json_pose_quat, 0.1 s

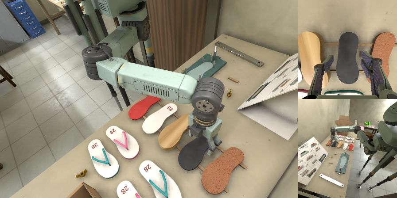R 765 -181 41, 0 0 -100, 100 0 0, 77. Base. Camera 917 -437 632, -57 33 -76, 66 74 -17
{"arm": {"position": [0.765, -0.181, 0.041], "rotation": [0.000, 0.709, 0.706, 0.000], "gripper": 0.077}, "base": [0.000, 0.000, 0.000]}

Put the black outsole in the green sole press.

{"arm": {"position": [0.765, -0.181, 0.029], "rotation": [0.001, 0.709, 0.706, 0.001]}}
